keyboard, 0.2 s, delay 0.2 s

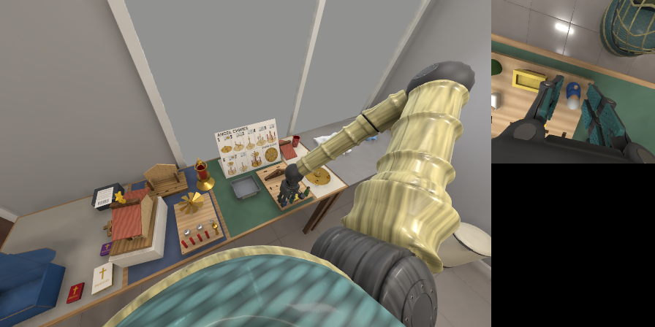R 218 787 482, 0 100 0, -91 0 -41, 44. Base. Camera 825, 0 72 70, 100 0 0

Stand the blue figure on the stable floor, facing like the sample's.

> x40
